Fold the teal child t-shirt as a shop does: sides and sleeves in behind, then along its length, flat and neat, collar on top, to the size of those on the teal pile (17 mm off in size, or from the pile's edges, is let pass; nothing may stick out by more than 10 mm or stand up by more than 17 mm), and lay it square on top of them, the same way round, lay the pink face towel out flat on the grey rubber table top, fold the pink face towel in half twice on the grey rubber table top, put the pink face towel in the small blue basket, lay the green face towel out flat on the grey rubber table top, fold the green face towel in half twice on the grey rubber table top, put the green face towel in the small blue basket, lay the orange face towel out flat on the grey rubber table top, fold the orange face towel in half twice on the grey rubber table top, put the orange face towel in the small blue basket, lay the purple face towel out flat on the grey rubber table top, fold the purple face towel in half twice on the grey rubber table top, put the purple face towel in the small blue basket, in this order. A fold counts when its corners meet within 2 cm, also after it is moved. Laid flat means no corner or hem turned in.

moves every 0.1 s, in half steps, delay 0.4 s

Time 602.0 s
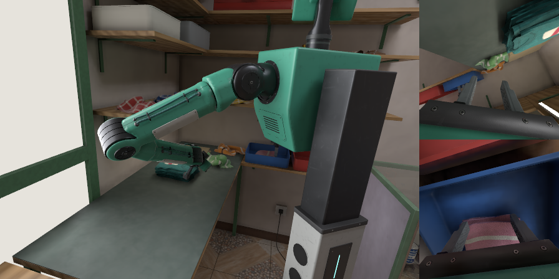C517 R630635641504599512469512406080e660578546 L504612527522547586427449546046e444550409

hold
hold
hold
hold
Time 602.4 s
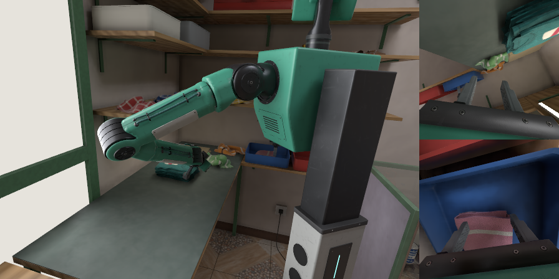C517 R626633637506598520473521406080e662581542 L504612527522547586427449546046e444550409

R503498500
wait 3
R502498499500500500493
hold
R500498497500500500493
hold
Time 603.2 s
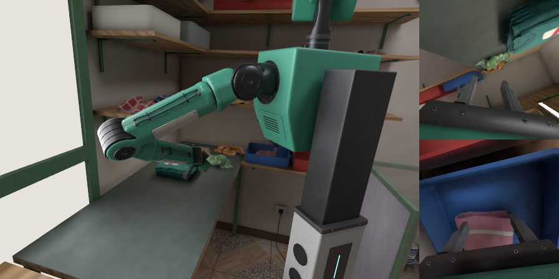C517 R626632638506598520473521406080e662581542 L504612527522547586427449546046e444550409

R502500499501500502493
hold
R502498499500500500493
hold
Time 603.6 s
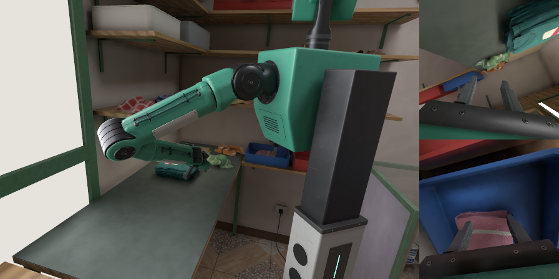C517 R626632637506598520473521406066e662581542 L504612527522547586427449546046e444550409

R500498497500500500493
hold
R502498499500500500493
hold
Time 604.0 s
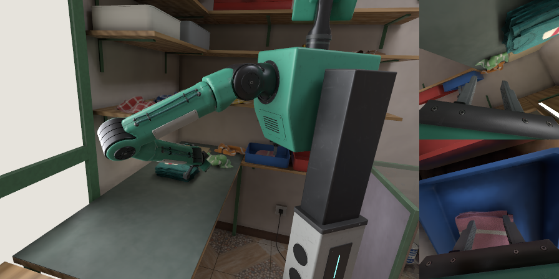C517 R626632638506598520473521406052e662581542 L504612527522547586427449546046e444550409

R502498499500500500496
hold
hold
hold
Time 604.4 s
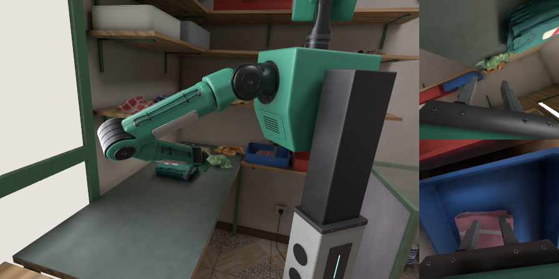C517 R626632637506598520473521406038e662581542 L504612527522547586427449546046e444550409

R488498494498506501503
R473500491497510502509
R463502491494514502500
R460506491492518503500
R465516494494516502500
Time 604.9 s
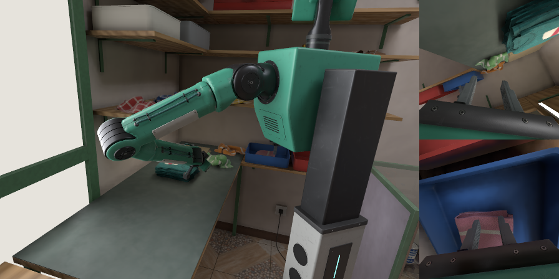C517 R626632638506598520473521406034e662581542 L504612527522547586427449546046e444550409

R473526498496510501500
R484526499498506501500
R492524499498504501500
R499514498
